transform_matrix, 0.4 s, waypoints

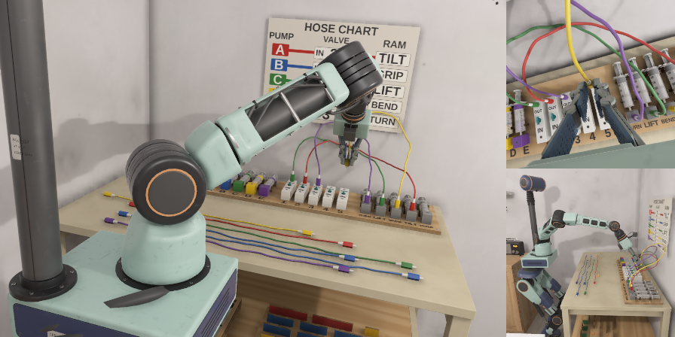R 756 -239 949, 56 0 -83, -1 -100 -1, 13. Camera -521 -281 1295, 92 24 -31, 28 -96 7
matrix: 0.829 -0.007 0.560 0.756 -0.009 -1.000 0.001 -0.239 0.560 -0.006 -0.829 0.949; gripper: 0.013

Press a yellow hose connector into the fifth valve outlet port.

matrix: 0.819 -0.007 0.574 0.757 -0.013 -1.000 0.006 -0.242 0.574 -0.012 -0.819 0.896; gripper: 0.000
